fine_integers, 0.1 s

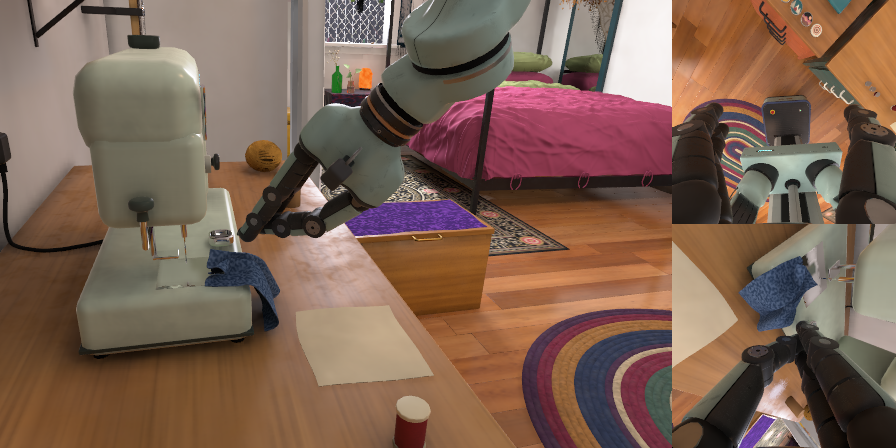R 253 -736 100, 7 -64 -77, 17 -75 64, 0, tips 0 19 174, 15 26 192, -15 26 191. L 528 -6 372, 0 0 -100, 0 -100 0, 152, tips 0 92 177, 15 -91 178, -15 -91 178. Camera 690 -418 320, -81 -46 -36, -50 86 4
25299,-73551,10023,24326,2371,51,0,0,1899,17395,1517,2595,19153,-1517,2625,19147,52783,-597,37184,-31401,-38,-31,15230,0,9204,17656,1517,-9064,17800,-1517,-9064,17799

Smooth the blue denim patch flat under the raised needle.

25345,-73569,10126,24224,2351,15,0,0,4161,15447,1517,1693,19057,-1517,2004,19069,52802,-585,37182,-31402,-44,-29,15230,0,9204,17656,1517,-9064,17799,-1517,-9064,17799
